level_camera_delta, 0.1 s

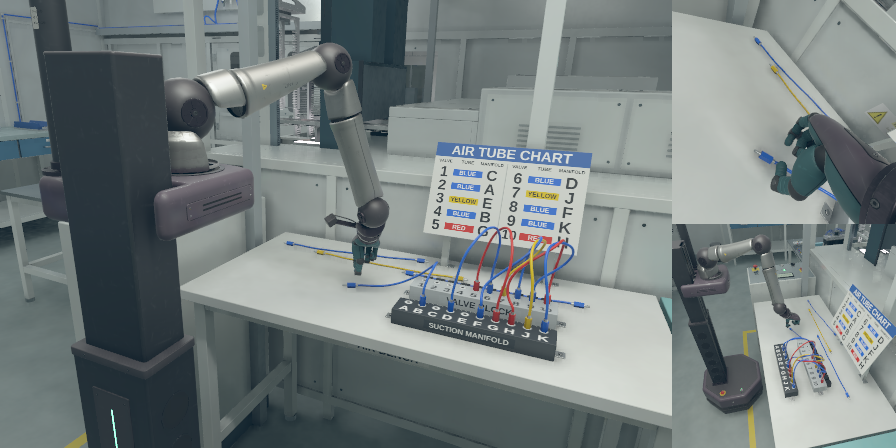R 68 508 1221, -7 100 0, -1 0 100, 14, tips 17 26 107, 17 68 108, 7 43 74, -10 40 66, -21 39 60. Base. Camera 554, 1 29 96, 100 -2 0

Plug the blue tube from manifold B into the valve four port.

R495527500500500502499t499500501i500501500m500500499r500500500l500501500 B500500500
